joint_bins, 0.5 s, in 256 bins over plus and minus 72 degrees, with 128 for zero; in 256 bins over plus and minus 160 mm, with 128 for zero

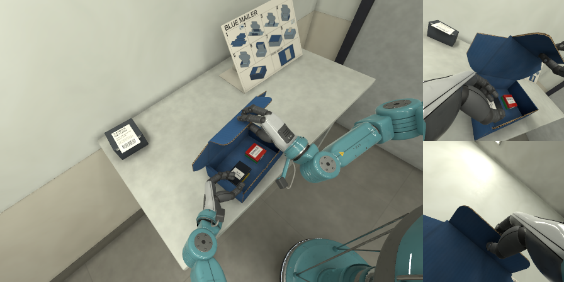R joints 52 13 -78 94 -59 -75 92, 581 0 241, 95 1 -32, 32 -1 95, 0, tips 15 43 122, 23 55 126, 3 55 126. L joints 41 39 -49 79 115 -39 15, 524 106 100, -22 -92 -32, -97 16 20, 29, tips 15 -25 124, 21 -69 125, 4 -69 126. Torso joints 360. Base. Camera 366 301 675, 45 -36 -82, -73 -68 -10

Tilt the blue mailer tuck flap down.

126 117 116 85 90 117 170 0 128 129 128 128 128 128 128 128 128 128 128 128 129 128 128 129 82 128 128 128 128 128 128 128 128 128 127 128 128 128
